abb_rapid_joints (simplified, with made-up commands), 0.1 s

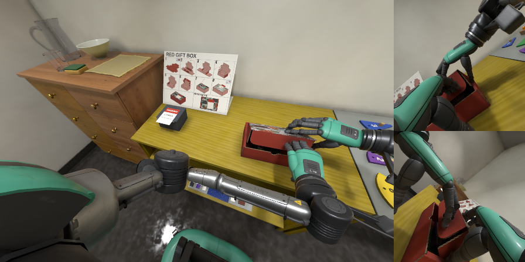R joints 37 36 -14 84 108 -73 -85, 561 -169 831, 27 55 -79, 3 82 58, 88, tips 14 -3 126, 20 102 125, 4 100 125, -12 97 121, -27 97 106. L joints 58 -2 -85 97 -20 -96 83, 470 -164 810, 49 -1 -87, -87 1 -49, 86, tips 15 4 125, 21 -97 126, 4 -97 125, -13 -98 121, -28 -99 105. Torso joints 180. Base. Camera 167 32 1222, 60 30 -74, 37 -92 -8
T_ROB_R: MoveAbsJ [36.7,36.4,-14.2,83.8,108.1,-73.1,-84.5], v10, fine, tool0;
T_ROB_R: g_MoveTo 88.4;
T_ROB_R: Set_thumb [13.8,-2.8,125.5];
T_ROB_R: Set_index [19.7,101.7,125.5];
T_ROB_R: Set_middle [4.4,99.6,125.3];
T_ROB_R: Set_ring [-12.1,97.3,121.2];
T_ROB_R: Set_little [-27.2,96.8,106.2];
T_ROB_L: MoveAbsJ [58.3,-1.6,-85.3,97.4,-20.2,-95.8,82.5], v10, fine, tool0;
T_ROB_L: g_MoveTo 85.8;
T_ROB_L: Set_thumb [15.1,4.0,124.9];
T_ROB_L: Set_index [20.6,-96.6,125.7];
T_ROB_L: Set_middle [3.9,-96.9,125.2];
T_ROB_L: Set_ring [-12.8,-98.0,121.2];
T_ROB_L: Set_little [-27.9,-98.6,105.4];
Set_torso [179.9];
Set_base [0.0,0.0,0.0];

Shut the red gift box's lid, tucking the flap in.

T_ROB_R: MoveAbsJ [38.6,36.6,-16.9,84.0,105.0,-74.2,-84.8], v150, fine, tool0;
T_ROB_R: g_MoveTo 84.6;
T_ROB_R: Set_thumb [14.5,-0.7,126.0];
T_ROB_R: Set_index [20.9,99.4,126.4];
T_ROB_R: Set_middle [4.5,99.4,125.3];
T_ROB_R: Set_ring [-12.2,97.1,121.3];
T_ROB_R: Set_little [-27.4,97.5,105.9];
T_ROB_L: MoveAbsJ [57.5,-1.4,-86.4,96.4,-21.5,-94.8,83.8], v80, fine, tool0;
T_ROB_L: g_MoveTo 88.3;
T_ROB_L: Set_thumb [15.0,4.0,124.9];
T_ROB_L: Set_index [21.6,-98.0,124.8];
T_ROB_L: Set_middle [3.9,-101.9,125.2];
T_ROB_L: Set_ring [-12.8,-98.2,121.1];
T_ROB_L: Set_little [-27.9,-98.7,105.4];
Set_base [-0.1,-0.1,0.0];
